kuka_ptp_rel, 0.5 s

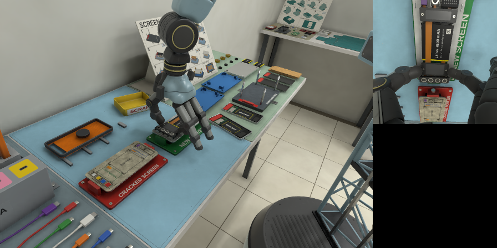R joints 17 54 14 104 -27 25 -125, 698 -73 847, 0 0 -100, -78 63 0, 53, tips 0 -39 162, 30 118 163, 0 37 165, -30 119 162. Torso joints 623. Camera 740 554 1285, -12 -82 -56, -99 7 10

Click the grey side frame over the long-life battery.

PTP_REL {A1 0.67, A2 -1.50, A3 0.96, A4 0.05, A5 0.37, A6 1.63, A7 -0.42}
GRIP(62.5)
SET_thumb({thumb_x 0.0, thumb_y -5.8, thumb_z 8.1})
SET_index({index_x 0.0, index_y 1.3, index_z -0.7})
SET_middle({middle_x 0.0, middle_y 6.1, middle_z 7.7})
SET_ring({ring_x 0.0, ring_y 2.8, ring_z -2.9})
